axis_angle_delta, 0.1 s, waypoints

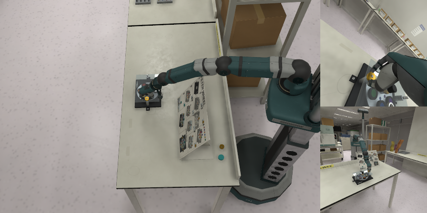R 820 111 984, 0 -1 -100, 99 14 0, 10, tips 9 29 123, 19 63 124, 6 45 62. Base. Camera 341 1030 2565, 21 -48 -85, -95 -31 -6

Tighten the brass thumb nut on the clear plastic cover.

position: 0.1 -0.4 0.0; rotation: -0.13 0.71 -0.70 0.5; gripper: 0.0; thumb: 1.8 3.3 -1.4; index: 0.2 -2.8 -1.3; middle: 0.0 -0.1 0.0
base: 0.0 0.0 0.0
